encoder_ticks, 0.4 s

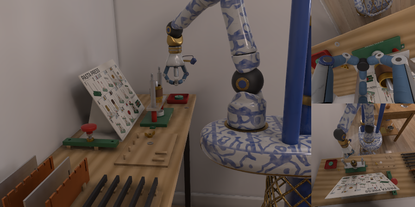R joints 26 9 -16 115 3 56 -81, 346 -250 952, 1 -1 -100, 79 61 0, 21, tips 0 -18 131, 16 9 131, -16 9 132. Torso joints 461. Base. Camera 207 1108 1273, 17 -94 -29, -99 -16 -5
2345,2147,1863,3353,2077,2686,1122,21,0,-18,131,16,9,131,-16,9,132,461,0,0,2048

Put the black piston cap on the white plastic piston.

2294,2177,1924,3203,2077,2810,1052,6,0,-15,130,10,5,128,-10,6,128,461,0,0,2048
